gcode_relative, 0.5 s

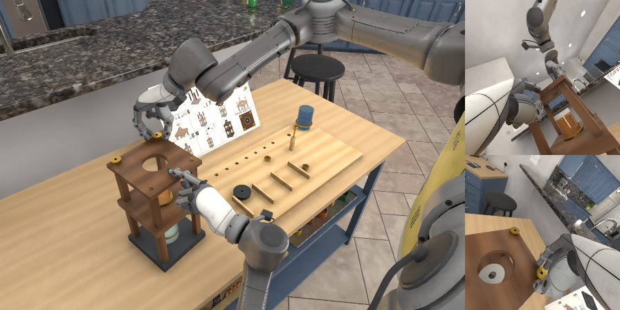R 716 8 322, 0 -2 -100, 93 37 -1, 30, tips 15 28 134, 26 73 136, 7 74 135, -10 43 71. L 569 90 250, 87 6 -49, -49 -4 -87, 0, tips 27 -85 102, 31 -119 131, 5 -44 70, -11 -40 63. Base. Camera 186 463 836, 42 -64 -65, -83 -56 2

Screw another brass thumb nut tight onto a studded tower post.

T1 G91 G1 X-0.4 Y-0.3 Z-2.3 A0.4 B0.0 C20.7 S2.4
T1 M100 (thumb) 1.5 9.7 -3.0
T1 M100 (index) -0.9 -7.2 -1.6
T1 M100 (middle) 0.0 -5.5 -2.1
T1 M100 (ring) 0.0 0.0 -1.1
T2 G91 G1 X0.2 Y-0.3 Z-0.1
